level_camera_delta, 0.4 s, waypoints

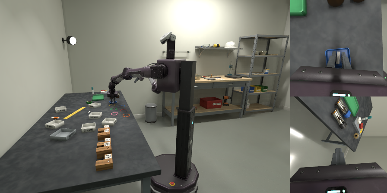R -127 312 1975, -64 73 26, -61 -68 40, 0. L -362 490 1706, -7 92 38, 99 1 16, 17. Base. Camera 1359, 0 25 97, 100 0 0

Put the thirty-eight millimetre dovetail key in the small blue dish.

R500500500500500500500 L510401453 B500500500
